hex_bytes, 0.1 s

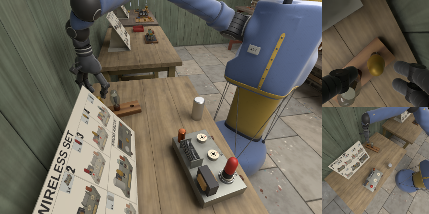R -293 420 629, 0 100 0, -91 -1 42, 55, tips 0 -39 176, 15 38 178, -15 39 178. Base. Camera 568, 0 63 78, 100 0 0

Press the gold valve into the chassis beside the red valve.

7FA802879800800800B1280081A8018007E88008007EE800800800800
